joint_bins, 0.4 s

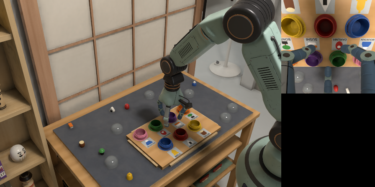R joints 79 23 117 17 39 -63, 61 -422 89, 0 0 -100, 87 -49 0, 64, tips 0 -40 146, 35 20 146, -35 20 146. Torso joints 160. Base. Camera 727 209 861, -51 -63 -58, -78 63 0

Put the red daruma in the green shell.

129 164 62 119 158 140 116 128 128 128 128 128 128 128 128 128 128 128 128 128
